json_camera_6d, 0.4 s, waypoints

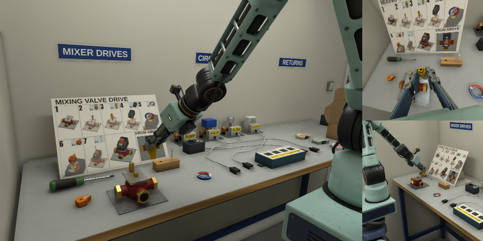R -85 71 753, -56 56 61, 65 -15 74, 22. Base. Camera 401, 3 -97 -23
{"arm": {"position": [-0.085, 0.071, 0.753], "rotation": [-0.508, -0.812, 0.287, 0.654, -0.148, 0.742], "gripper": 0.022}, "base": [0.000, 0.000, 0.000]}

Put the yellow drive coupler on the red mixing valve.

{"arm": {"position": [-0.125, 0.095, 0.704], "rotation": [-0.507, -0.814, 0.283, 0.651, -0.145, 0.745], "gripper": 0.013}, "base": [0.000, 0.000, 0.000]}
